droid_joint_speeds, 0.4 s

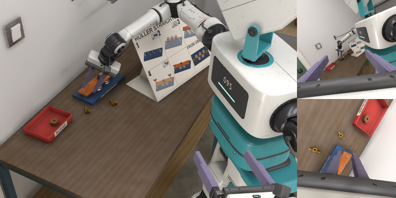R joints 48 89 -62 109 -121 63 -34, 452 -537 101, 38 -27 -88, 80 -38 46, 35. L joints -1 57 32 114 -28 91 -65, 288 242 405, -8 -99 -7, -97 9 -23, 128. Torso joints 383. Base. Camera 701 837 1157, -27 -73 -63, -94 34 0

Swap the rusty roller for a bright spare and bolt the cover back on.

[0.06, -0.23, 0.06, -0.08, 0.06, 0.16, -1.60, 0.70, 0.00, 0.00, 0.00, 0.00, 0.00, 0.00, 0.00, 0.00, 0.000, 0.000, 0.000, 0.000]
